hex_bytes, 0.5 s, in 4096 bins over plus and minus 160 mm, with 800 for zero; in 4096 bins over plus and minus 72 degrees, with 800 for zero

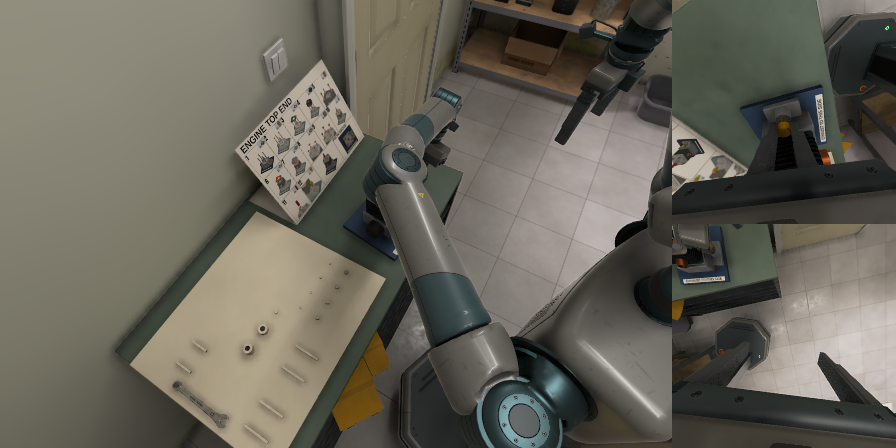R 526 661 649, 0 100 0, 79 0 62, 128. L 145 899 661, -32 91 -28, 67 0 -74, 24. Base. Camera 988, -6 86 52, 100 6 0

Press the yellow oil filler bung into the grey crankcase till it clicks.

80080080080080080000084C8058A4800800800FFF800800800
